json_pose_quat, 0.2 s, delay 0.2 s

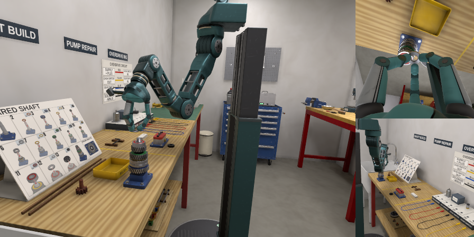R 373 347 199, 4 4 -100, -41 -91 -5, 19, tips 0 -18 151, 16 9 152, -14 8 152. Base. Camera 209 1095 381, 1 -98 -19, -100 -2 4
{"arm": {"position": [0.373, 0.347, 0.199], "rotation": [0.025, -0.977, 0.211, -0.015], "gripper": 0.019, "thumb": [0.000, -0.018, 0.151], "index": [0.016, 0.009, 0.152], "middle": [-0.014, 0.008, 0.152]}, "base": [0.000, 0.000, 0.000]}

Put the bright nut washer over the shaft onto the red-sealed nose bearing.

{"arm": {"position": [0.351, 0.377, 0.196], "rotation": [0.003, -0.981, 0.192, 0.001], "gripper": 0.004, "thumb": [0.000, -0.010, 0.148], "index": [0.004, 0.002, 0.146], "middle": [-0.002, 0.001, 0.145]}}
